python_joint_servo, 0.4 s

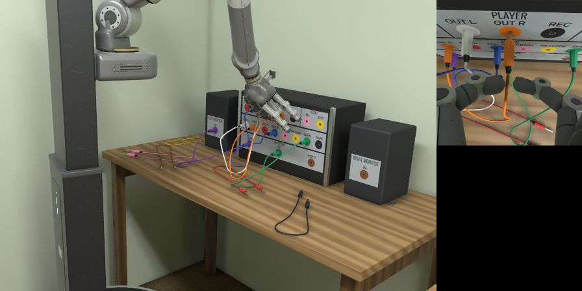R joints 42 47 27 124 -6 -16 66, 606 -74 223, 52 16 -84, 22 -98 -5, 10, tips 0 -18 158, 30 120 161, 0 15 160, -30 121 160. Torso joints 988. Camera -420 -1528 599, 47 84 -27, 88 -48 3
arm.servo_j([0.727, 0.828, 0.478, 2.170, -0.104, -0.275, 1.145])
arm.gripper.move(0.010)
arm.move_thumb(0.000, -0.018, 0.158)
arm.move_index(0.030, 0.120, 0.161)
arm.move_middle(0.000, 0.015, 0.160)
arm.move_ring(-0.030, 0.121, 0.160)
torso.move(0.988)

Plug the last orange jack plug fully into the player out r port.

arm.servo_j([0.727, 0.828, 0.479, 2.169, -0.105, -0.273, 1.146])
arm.gripper.move(0.002)
arm.move_thumb(0.000, -0.013, 0.158)
arm.move_index(0.030, 0.125, 0.157)
arm.move_middle(0.000, 0.011, 0.160)
arm.move_ring(-0.030, 0.124, 0.157)
